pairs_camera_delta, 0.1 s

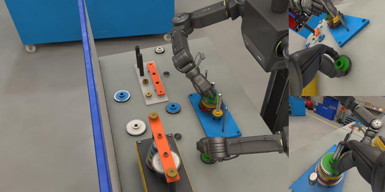R 290 -7 1332, 49 59 65, 34 55 -76, 18, tips 10 23 104, 19 52 105, 5 55 106, -9 36 47, -18 35 43. L 252 229 1209, 8 71 70, 21 67 -71, 40, tips 13 -13 104, 20 -65 105, 6 -65 105, -8 -34 56, -18 -33 50. Base. Camera 1047, -8 -71 -70

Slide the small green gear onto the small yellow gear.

R: position x=+2 y=+5 z=+5 rotation rx=+0.2 ry=-0.1 rz=-0.1 grip=-15 thumb thumb_x=+7 thumb_y=+21 thumb_z=-7 index index_x=-1 index_y=-7 index_z=-2 middle middle_x=+0 middle_y=-11 middle_z=-5 ring ring_x=+0 ring_y=-1 ring_z=+0 little little_x=+0 little_y=+0 little_z=+0 | L: position x=+1 y=+1 z=+1 rotation rx=+0.0 ry=-0.1 rz=+0.0 grip=+1 thumb thumb_x=+0 thumb_y=+0 thumb_z=+1 index index_x=+0 index_y=-2 index_z=+1 middle middle_x=+0 middle_y=+0 middle_z=+1 ring ring_x=+0 ring_y=+0 ring_z=+0 little little_x=+1 little_y=+0 little_z=-1 | base forward=+0 left=+0 turn_left=+0.0
